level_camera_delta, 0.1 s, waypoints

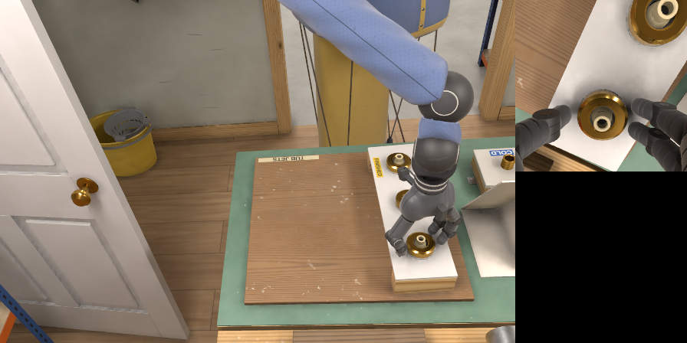R 233 901 639, 0 100 0, 92 0 39, 66, tips 0 -45 177, 15 44 178, -15 44 178. Base. Camera 1880, -9 71 70, 99 13 0

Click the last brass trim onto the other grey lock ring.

R500482500501498500513t500493500i500507500m500507500 B500500500
